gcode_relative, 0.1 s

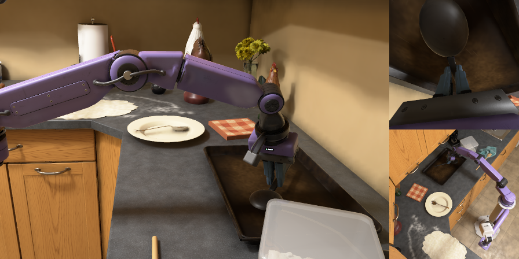R 721 -31 53, 26 23 -94, -81 58 -8, 13. Camera 420 -720 430, 15 93 -34, 99 -14 4

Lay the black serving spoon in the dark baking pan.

G91 G1 X0.0 Y0.0 Z0.0 A0.0 B0.0 C0.0 S0.2
